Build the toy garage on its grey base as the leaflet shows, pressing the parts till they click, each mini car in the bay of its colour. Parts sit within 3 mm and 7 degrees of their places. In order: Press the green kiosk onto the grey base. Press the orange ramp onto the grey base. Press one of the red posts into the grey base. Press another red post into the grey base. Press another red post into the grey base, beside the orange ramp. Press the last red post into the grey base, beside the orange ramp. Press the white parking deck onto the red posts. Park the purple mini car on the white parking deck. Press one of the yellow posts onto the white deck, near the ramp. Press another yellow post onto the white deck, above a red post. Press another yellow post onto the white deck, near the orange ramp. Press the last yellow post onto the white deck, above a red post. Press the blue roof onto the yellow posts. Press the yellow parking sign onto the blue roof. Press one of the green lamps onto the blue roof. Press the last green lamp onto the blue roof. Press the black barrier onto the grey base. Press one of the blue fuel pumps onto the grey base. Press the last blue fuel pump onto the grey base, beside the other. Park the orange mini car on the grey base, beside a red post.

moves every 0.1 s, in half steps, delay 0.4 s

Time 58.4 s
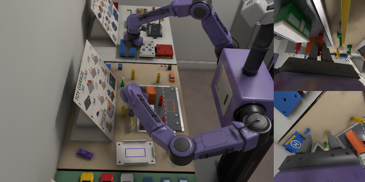C543 R507735567500600500588500452052e579644545 L525752503532574559412499548016e555714402

L500500500
L500492503
L500486500
L503468498e499492498
L500444490500496500500
L495428474494482502500
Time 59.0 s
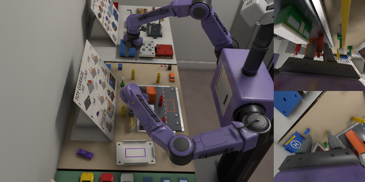C543 R507736567500600500588500452052e579644545 L525753503533574558413501549029e555714403

L490428452488464504500
L486448427481446505500e527444418
L484472411478434504492e540448408
L481490401477428503500e545452414
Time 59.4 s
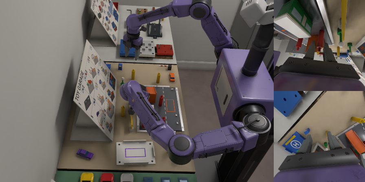C543 R507736567500600500588500452052e579644545 L525745502532574559412501547029e555709400

L482496395474426500500e546454426
L483500394474426495500
L485504393474426492500
L486508391475428491500
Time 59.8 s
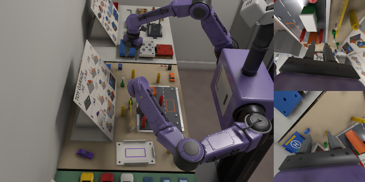C543 R507736567500600500588500452052e579644545 L522736491512581557402501518024e559701388

L488512390474428490500e535468467
L491518391476426486500e532476473
L491522391478426482500e527480479
L494526391481426479500e525484480
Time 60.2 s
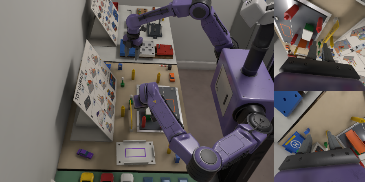C543 R507736567500600500588500452052e579644545 L519736471488589543405502469021e568692375

L494526391483426478500e522488483
L496528391486424475500
L497528396489426473500
L499530404492426473500
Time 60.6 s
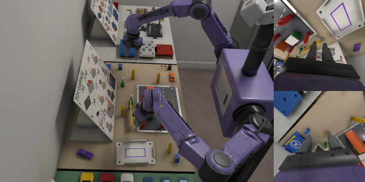C543 R507736567500600500588500452052e579644545 L517740448480596519435502424021e576687368

L499532417493432475500
L499540437494452482500e504510495
L500544457495474491500e502518493
L500538477e502518493
